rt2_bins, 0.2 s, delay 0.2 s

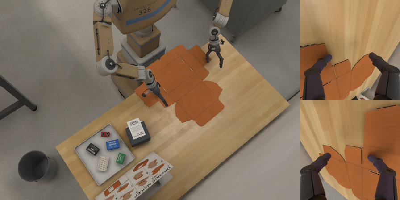R 483 -215 45, 53 16 -83, -85 13 -52, 92, tips 0 -56 146, 0 53 146. L 491 227 45, 52 -19 -83, 85 9 51, 93, tips 0 56 146, 0 -53 147. Base. Camera 877 -662 1613, -26 23 -94, 61 79 3

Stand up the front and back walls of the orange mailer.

0 131 125 128 128 129 130 42 128 128 128 128 129 128 128 123 128 128 129 130 54 128 128 128 128 128 128 128 128 128
